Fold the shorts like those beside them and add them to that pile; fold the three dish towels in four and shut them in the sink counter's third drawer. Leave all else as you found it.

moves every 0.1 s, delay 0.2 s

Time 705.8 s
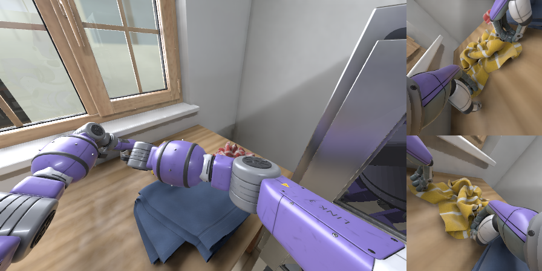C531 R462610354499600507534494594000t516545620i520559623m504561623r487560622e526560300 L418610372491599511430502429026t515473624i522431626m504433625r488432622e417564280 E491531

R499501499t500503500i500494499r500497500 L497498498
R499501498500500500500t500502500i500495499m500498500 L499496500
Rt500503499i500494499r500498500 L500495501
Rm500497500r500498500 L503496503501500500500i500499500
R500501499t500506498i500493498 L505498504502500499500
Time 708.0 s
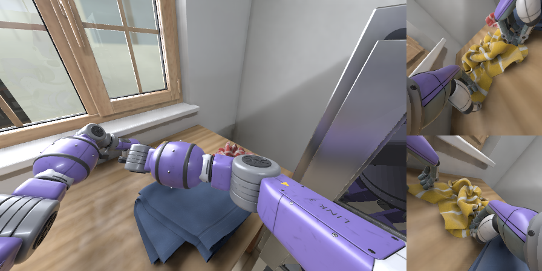C531 R462610352499600508534492594000t517546621i522558625m504556624r487552622e526560301 L421609374496599515431508428027t515474624i521432625m504432625r488432622e418564280 E491531

L497499501500496499500m500499500
L497500501499496500500
L498501501
L499502501
hold
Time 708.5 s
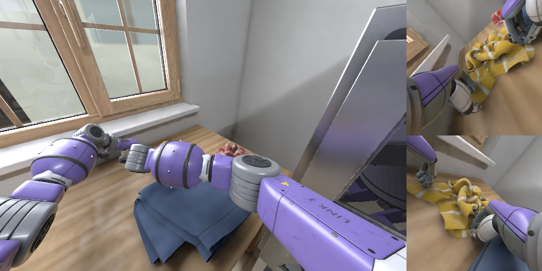C531 R462610352499600508534492594000t517546621i522558625m504555624r487552622e526560301 L419609375495599514437508423031t515476624i521430625m504430625r488430622e418565280 E491531

L500500500
hold
hold
L500501500
L500502500
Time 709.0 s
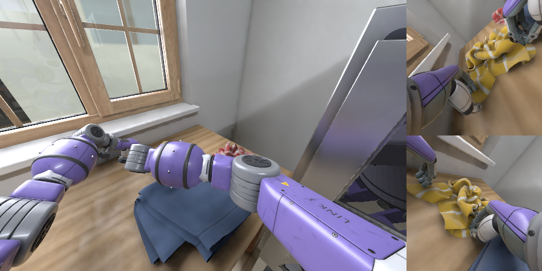C531 R462610352499600508534492594000t517547621i522558625m504555624r487552622e526560301 L419609374495599514436508423031t515476624i521430625m504430625r488430622e418565280 E491531

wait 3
Rt502518491i498482493
hold
L500501501
Rm501493497r500499500
Lt501500501
Lt501500501
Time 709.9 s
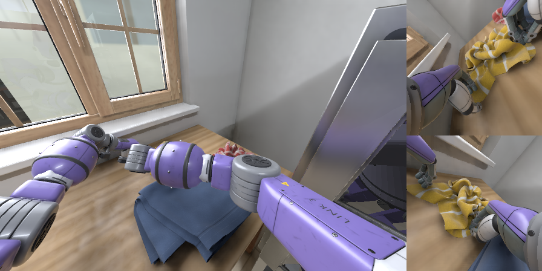C531 R462610352499600508534492594000t516548620i523557626m504554624r487551622e526560301 L419610375495599514436507423031t515476624i521430625m504430625r488430622e418565280 E491531

Ri497482492
L500502500
L500503500
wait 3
L499503500500500499500t501498499i500499500r500501500
L499503499t500498499i500501500m500503500r500503500
L499503499t500496499i501500500m500501500
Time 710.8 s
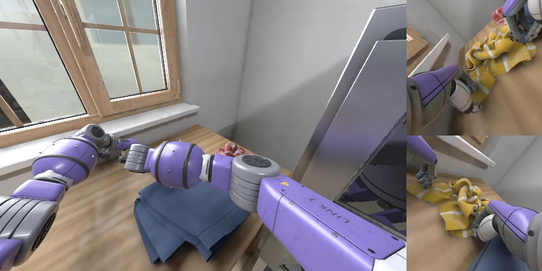C531 R462610352499600508534492594000t515549620i519557626m504554624r487551622e525560301 L419610375495599514436507423031t515476625i521430625m504430625r488430622e418565280 E491531

L499503499t501490498i500504499m500502499r500503500
L499503499501500499500t502482496i500508499m500503499
Lt502481495i499509498m500504499r500502500
L499501500t502480493i500511497m500506498r500502500
L499500500t502483493i500511497m500507498r500504500
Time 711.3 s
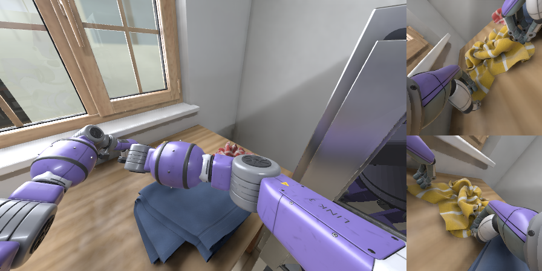C531 R462610352499600508534493594000t515549620i519557626m504554624r487551622e526560301 L419610374496599514436509423013t516463622i521435624m504434624r488433622e417566279 E491531

L499500499t498516506i500494503m500499502r500502500
L499500499t498516506i500494502m500496502r500503500
L499500499t499507503i500499501m500499501r500504500
L499501499500500499500t500506502i500501501m500502501r500502500
L499501499t500500501i500500501m500501500r500502500
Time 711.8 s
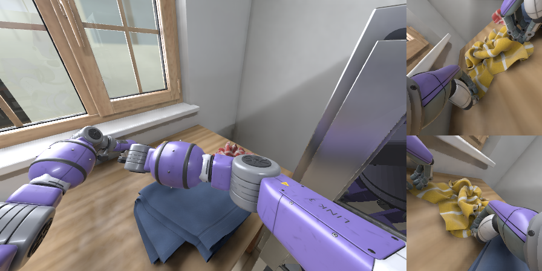C531 R462610352499600508534493594000t515549620i519557626m504554624r487551622e525560301 L418610373497599515436509423012t515463623i521437625m504436625r488438622e416567278 E491531

Lt501494498i500503499m500502499r500502500
L499501499t502486495i500508497m500504498
L499501499t502488496i500507498r500502500
Lt502486494i499508497m500505498
L499501499t499511504i500497502m500499502
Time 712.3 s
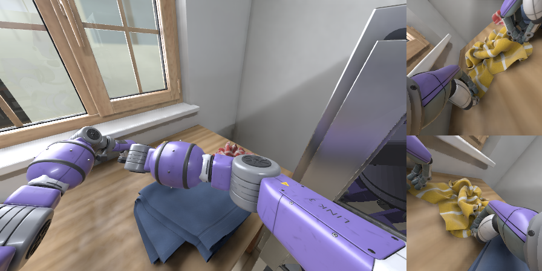C531 R462610352499600508534493594000t515549620i519557626m504554624r487551622e526560301 L418610373497599515437510423000t516454620i521443624m504440624r488441622e416567278 E491531

L499501499500500499500t499511504i500500501m500501502
L498500499t499509504i500501501m500501502r500502500
Li500499500m500499500r500503500
Lt500495499i500503499m500501499r500504500
L499501499t501486495i500508497m500504498
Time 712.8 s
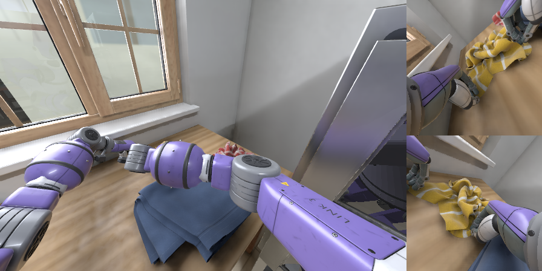C531 R462610352499600508534493594000t515549620i519557626m504554624r487551622e525560301 L417610372498599515437510423003t515461623i521443625m504443625r488443622e415567277 E491531

Lt503477489i499514495m501508497
Lt503478489i499513495
Lt500507503i500498501m500499502r500503500
Lt500506504i501502501m499501502r500506500
Lt500504503m499502501
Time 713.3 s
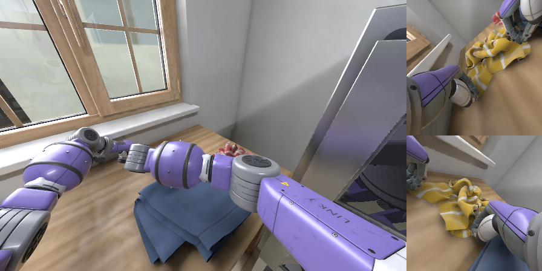C531 R462610352499600508534493594000t515549620i519557626m504554624r487551622e526560301 L417610372498599515437510423000t515452621i520445624m505446623r488446622e415568277 E491531

L500501500t501499501i500504500m500505500r500504499
Lt501503501i500499500m500497500r500493500
L499500500t501506500r500493500
L500498500i500499500m500497500
L500496500t501508500i500498500m500498500r500496500
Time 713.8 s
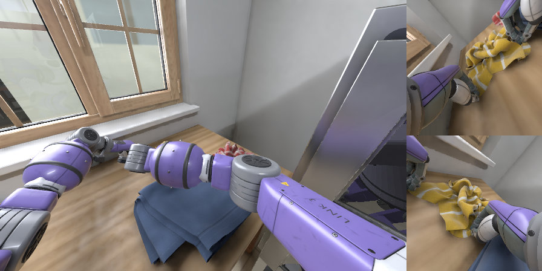C531 R462610352499600508534493594000t515549620i519557626m504554624r487551622e526560301 L417610372498599515437510423000t514457624i521445626m504447625r488449622e415568277 E491531

L500496501t500504500i500498500m500498500r500496500
L501497502t500503500i500496500m500496500r500495500
L502498503499500501500
L502500503498500502500t500503500i500495500m500495500r500496500
L502500503498500502500t500502500i500497500m500497500
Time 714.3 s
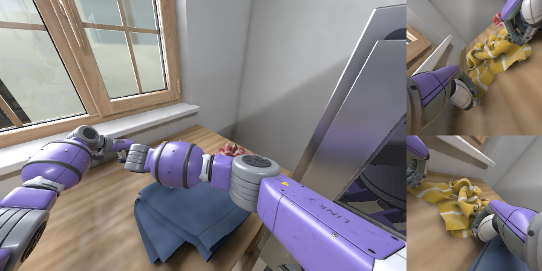C531 R462610352499600508534493594000t515549620i519557626m504554624r487551622e526560301 L417608372498599514437510423009t515466624i521442625m504442625r488441622e415567277 E491531

L502500503498500501500t500505500i500495500m500495500r500495500
L502500503498500501500t500502500i500498500m500498500r500498500
L502500504498500502500t500505500i500495500m500495500r500495500
R501503500500500500500 L502500504498500502500t500502500i500498500m500498500r500498500
L502500503498500502500t500506500i500494500m500494500r500494500
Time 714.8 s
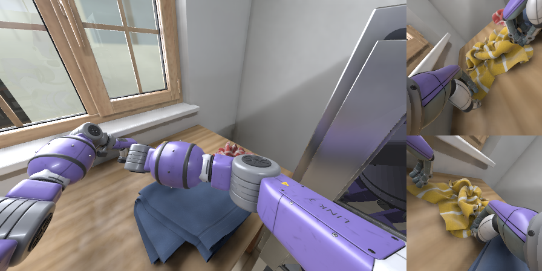C531 R462610352499600508534492594000t515549620i519557626m504554624r487551622e526560301 L418608373495599511436505423019t515470624i521436625m504436625r488436622e418563280 E491531

L502500503498500502500
L502501502
L501503501
L500504500
L499504500
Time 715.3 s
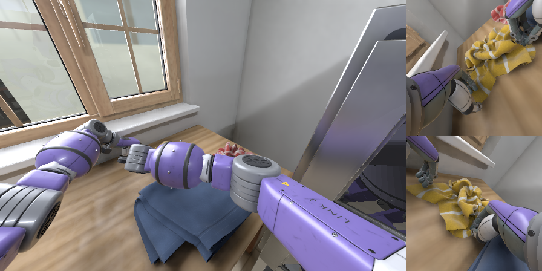C531 R462610352499600509534492594000t515549620i519557626m504554624r487551622e526560301 L419609375492599508436501423031t515476624i521430625m504430625r488429622e420560283 E491531

L500502501
L500501501
hold
hold
L500501500
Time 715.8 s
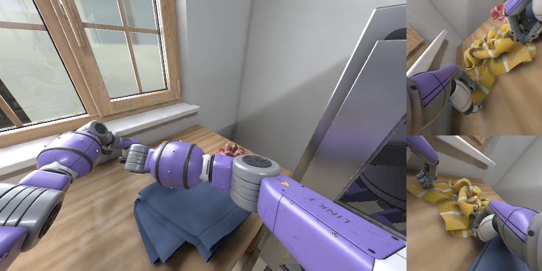C531 R462610352499600509534492594000t515549620i519557626m504554624r487551622e526560301 L419610375492599508436501423031t515476624i521430625m504430625r488429622e420560283 E491531

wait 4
L500501500
L500502500
hold
hold
L500502501
hold
L500502500
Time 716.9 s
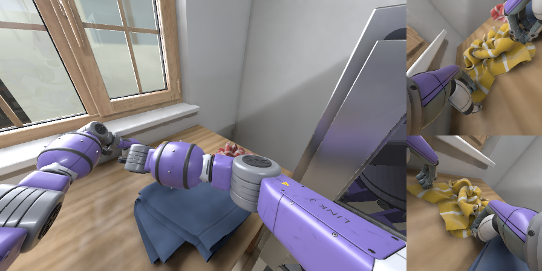C531 R462610352499600509534492594000t515549620i519557626m504554624r487551622e526560301 L419610375493599508436501423031t515476624i521430625m504430625r488429622e420561283 E491531

hold
Li499500500
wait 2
L499503500
Lr500502500
R500503501 Lt500495500i500502500m500501500r500506500
L499503500t501491498i500504499m500503499
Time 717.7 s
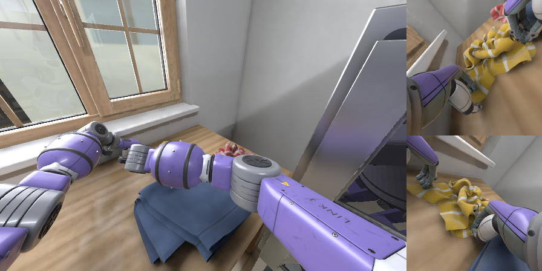C531 R462610352499600509534492594000t515549620i519557626m504554624r487551622e526560301 L419610375493599508436502423031t515476624i520430625m504430625r488430622e420561283 E491531

L498503499t501485496i500508498m501504499
Lt501487497i500508499m500504499r500502500
L499502499500500499500t501490497i500507499m500504499
L499502499t499509503i501496502m500500501r500498500
L498502499t499507503i501497501m500499501r500502500
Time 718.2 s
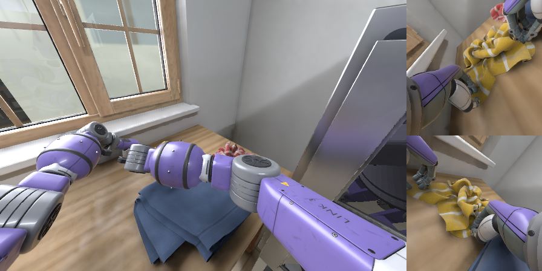C531 R462610352499600508534492594000t515549620i519557626m504554624r487551622e526560301 L419610374493599508436502423009t516460621i520439624m504435624r488436622e420561282 E491531

Lt499510503m500500501r500499500
L499502499i500497501
Lt500503501i500499501m500502500r500499500
L499503499t500499500m501500500r500504500
L499503499500500500500t501492498i500503499m500501499
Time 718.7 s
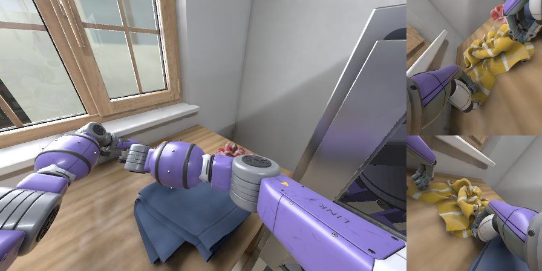C531 R462610352499600508534492594000t515549620i519557626m504554624r487551622e525560301 L418610374494599508436502423018t515469624i521436625m504435625r488435622e419562282 E491531

L498503499t501485496i500506498m500503499r500504500
L498503499500500500500t501486496i500507498m500504499
hold
Lt500497499m500502500r500502500
Lt499514504i500494502m500498501r500497500
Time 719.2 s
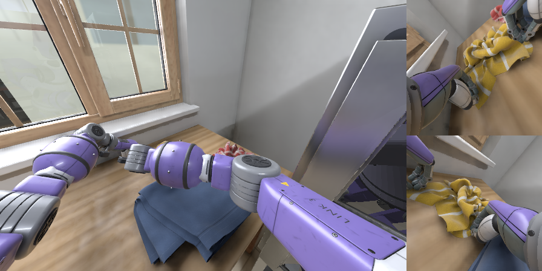C531 R462610352499600508534492594000t515549620i519557626m504554624r487551622e526560301 L418611373494599509436503423000t516455620i521443623m504439624r488440622e418563281 E491531

Li500493503
Lt499513503i500491503m500497501r500496500
L500500501t499509502i500491503
L500498501t500508501i500490502m500498500r500498500
L501497501t500504501m500499500
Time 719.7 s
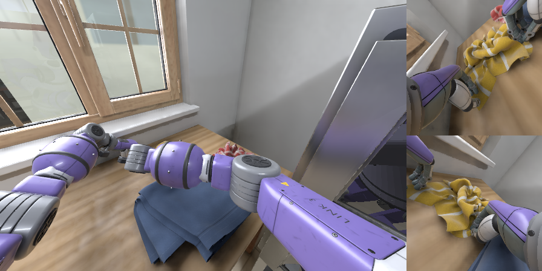C531 R462610352499600509534492594000t515549620i519557626m504554624r487551622e526560301 L418610373494599509436503423017t515469624i521437626m504437625r488436622e418563281 E491531

L501496501i500495500m500498500r500498500
L501497500500497500500i500501499r500498500
L501498501500495499500t500501500m500497501r500497500
L501500501499493499500m500498500
L501500501499493499500t500502499m500498500r500498500
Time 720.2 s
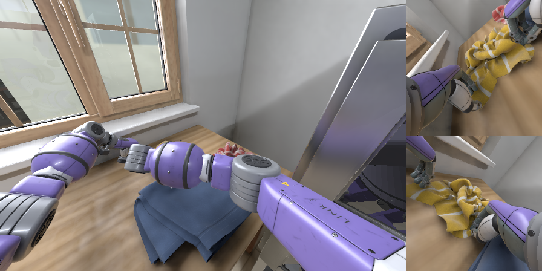C531 R462610352499600508534492594000t515549620i519557626m504554624r487551622e526560301 L418608373494599508439503421025t515473625i521431626m504434625r488433622e418564280 E491531

L501500501499493499500t500502500m500498500
L501499501499493499500t500502500i500499500r500498500
L501500501499493499500t500502500i500498500m500498500
L501501501499493499500
L501502501
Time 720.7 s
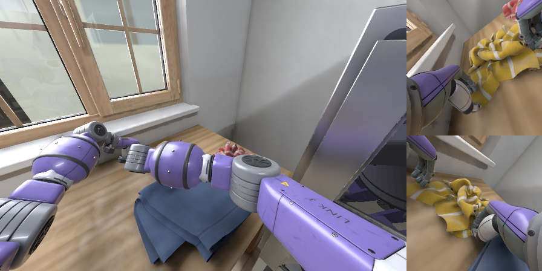C531 R462610352499600508534492594000t515549620i519557626m504554624r487551622e526560301 L419608374495600506450502413029t515476625i521431626m504431625r488430622e417566279 E491531

L500503500
L500504500
L500504500
hold
hold
